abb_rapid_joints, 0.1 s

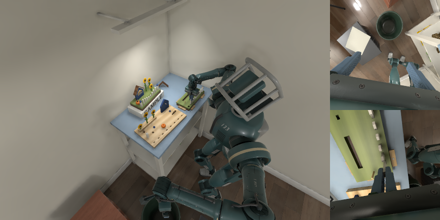R joints 94 125 -99 138 -95 88 -34, 188 -444 101, 0 1 -100, -74 67 0, 5. L joints -37 129 36 96 120 -80 27, 459 341 239, 0 0 -100, 0 -100 0, 110. Torso joints 409. Base. Camera 427 508 1060, 0 -66 -75, -100 7 -6
T_ROB_R: MoveAbsJ [94.4,124.5,-98.6,137.8,-95.1,88.3,-34.3], vmax, fine, tool0;
T_ROB_R: g_MoveTo 4.9;
T_ROB_L: MoveAbsJ [-37.2,129.3,36.5,95.7,119.8,-80.3,27.3], vmax, fine, tool0;
T_ROB_L: g_MoveTo 110.0;
Set_torso [409.1];
Set_base [0.0,0.0,0.0];

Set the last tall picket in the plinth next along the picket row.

T_ROB_R: MoveAbsJ [94.1,124.2,-99.5,137.8,-95.8,87.3,-34.2], vmax, fine, tool0;
T_ROB_R: g_MoveTo 0.0;
Set_base [-0.2,-0.1,0.0];
